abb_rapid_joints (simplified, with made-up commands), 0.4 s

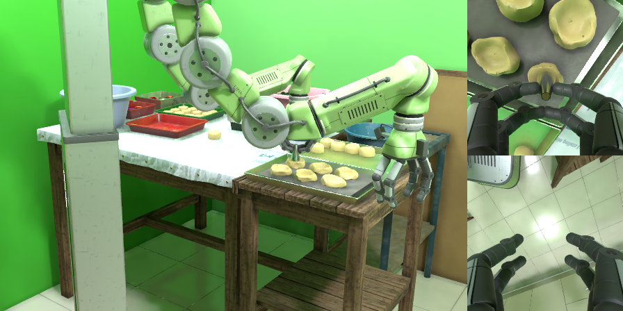R joints 20 10 22 82 117 152 86, 498 -351 115, 0 0 -100, 98 18 0, 60, tips 18 -38 147, 18 38 147, -18 38 147, -18 -38 147. L joints 2 10 15 81 130 134 98, 520 210 58, 0 0 -100, -86 50 0, 13, tips 18 15 131, 18 -14 131, -18 -6 131, -18 5 131. Torso joints 738. Base. Camera -200 -1279 530, 31 91 -28, 95 -32 1
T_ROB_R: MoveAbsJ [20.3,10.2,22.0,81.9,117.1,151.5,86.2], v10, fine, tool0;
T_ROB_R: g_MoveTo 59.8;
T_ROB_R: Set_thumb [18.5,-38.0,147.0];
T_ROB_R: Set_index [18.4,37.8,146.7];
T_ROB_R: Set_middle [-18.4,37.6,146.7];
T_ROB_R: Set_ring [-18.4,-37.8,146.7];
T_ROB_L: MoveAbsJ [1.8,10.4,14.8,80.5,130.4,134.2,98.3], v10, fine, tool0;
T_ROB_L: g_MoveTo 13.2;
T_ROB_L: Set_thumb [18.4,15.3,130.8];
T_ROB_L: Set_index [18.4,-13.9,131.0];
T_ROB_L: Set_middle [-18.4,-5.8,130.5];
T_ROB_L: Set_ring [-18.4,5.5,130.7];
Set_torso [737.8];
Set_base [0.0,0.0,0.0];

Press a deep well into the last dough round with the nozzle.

T_ROB_R: MoveAbsJ [20.2,10.5,21.9,81.7,117.2,151.3,86.4], v10, fine, tool0;
T_ROB_R: Set_thumb [18.5,-38.1,147.0];
T_ROB_R: Set_index [18.4,37.7,146.4];
T_ROB_R: Set_middle [-18.4,37.0,146.3];
T_ROB_R: Set_ring [-18.4,-38.4,146.7];
T_ROB_L: MoveAbsJ [1.8,11.4,12.2,79.2,133.9,128.9,101.7], v40, fine, tool0;
T_ROB_L: g_MoveTo 0.0;
T_ROB_L: Set_thumb [18.4,7.3,126.5];
T_ROB_L: Set_index [18.4,-1.2,124.3];
T_ROB_L: Set_middle [-18.4,5.1,124.2];
T_ROB_L: Set_ring [-18.4,-5.5,123.7];
Set_base [-0.1,-0.1,0.0];
